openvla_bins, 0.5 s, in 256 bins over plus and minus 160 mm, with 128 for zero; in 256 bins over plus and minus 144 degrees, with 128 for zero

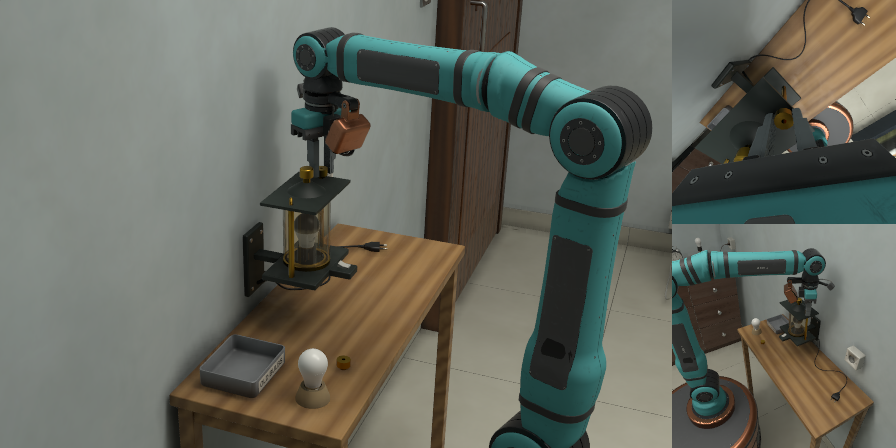R -28 -106 1754, -1 91 41, 79 -25 57, 24. Camera 1662, 1 -91 -41

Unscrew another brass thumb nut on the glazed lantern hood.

128 129 128 128 166 145 91
